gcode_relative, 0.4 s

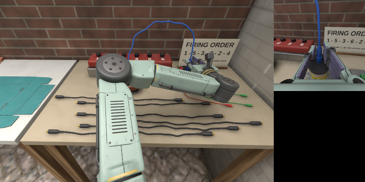R 841 -221 1000, 98 16 -10, 16 -99 0, 24. Base. Camera 241 5 1308, 76 4 -65, 6 -100 0

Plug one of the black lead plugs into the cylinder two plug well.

G91 G1 X-24.0 Y-3.2 Z4.5 A0.0 B0.0 C-1.7 S23.5
